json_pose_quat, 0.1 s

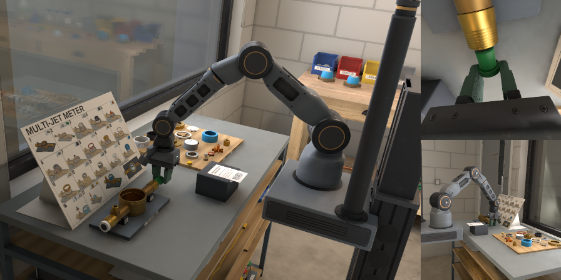R 533 161 42, -1 1 -100, 100 3 -1, 29. Base. Camera -25 1240 694, 32 -87 -38, -92 -39 10
{"arm": {"position": [0.533, 0.161, 0.042], "rotation": [0.004, -0.698, -0.716, 0.000], "gripper": 0.029}, "base": [0.000, 0.000, 0.000]}

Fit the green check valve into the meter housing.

{"arm": {"position": [0.532, 0.164, 0.042], "gripper": 0.020}}
